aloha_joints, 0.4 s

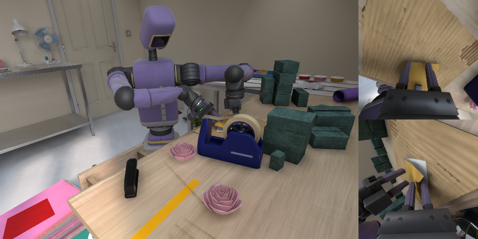R joints 96 -11 -95 105 -142 56 152, 282 252 186, 28 74 -61, -22 -57 -79, 13. L joints 130 92 -108 127 88 -99 -77, 299 319 191, 4 10 -99, 93 -36 0, 31. Torso joints 153. Camera 1005 76 498, -93 3 -38, 5 100 -5
[2.277, 1.612, -1.894, 2.215, 1.532, -1.724, -1.339, 0.46, 1.679, -0.193, -1.667, 1.835, -2.486, 0.979, 2.657, 0.19, 0.153]

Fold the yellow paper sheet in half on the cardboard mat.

[2.293, 1.702, -1.844, 2.209, 1.746, -1.740, -1.391, 0.05, 1.679, -0.193, -1.667, 1.835, -2.486, 0.978, 2.657, 0.19, 0.154]
